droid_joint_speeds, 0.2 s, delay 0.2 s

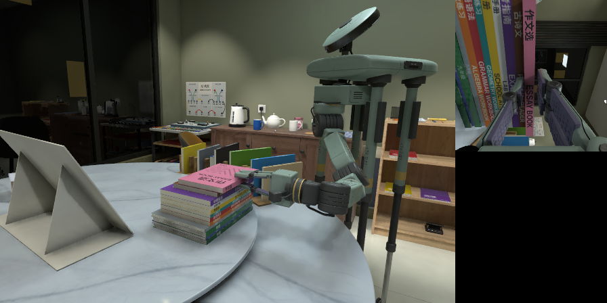R joints -64 62 44 52 51 89 -12, 814 280 133, 52 -85 1, 0 1 100, 19. Torso joints 599. Base. Camera 1203 955 379, -44 -88 -21, -90 45 1

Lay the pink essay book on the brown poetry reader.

[-0.05, 0.05, -0.02, -0.13, -0.03, 0.14, 0.05, 0.79, 0.000, 0.000, 0.000, 0.00]
